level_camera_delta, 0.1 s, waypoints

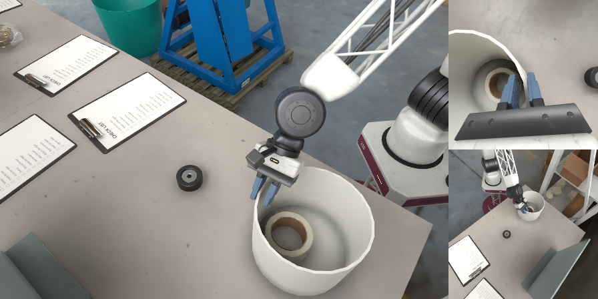R 76 577 343, -33 79 -52, -84 0 54, 18. Camera 722, -1 78 63, 100 1 0

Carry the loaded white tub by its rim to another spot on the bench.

R500483500500500500482
